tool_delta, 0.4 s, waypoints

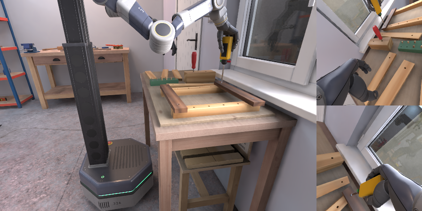R 336 74 898, 6 100 -1, 84 -4 55, 36, tips 2 16 123, 21 64 124, 5 70 126, -12 73 122, -27 65 109. L 75 126 1325, 0 100 0, -90 0 44, 60, tips 15 -9 125, 23 -84 126, 6 -84 125, -10 -40 66, -22 -39 59. Base. Camera 1065, -1 39 92, 100 2 0

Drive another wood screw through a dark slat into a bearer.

R500500500500500500485t503519497i500491498m500493498r500497499l500500500 L500500500500500500501t500500500i500500500m500500500r500500500l500500500 B500500500
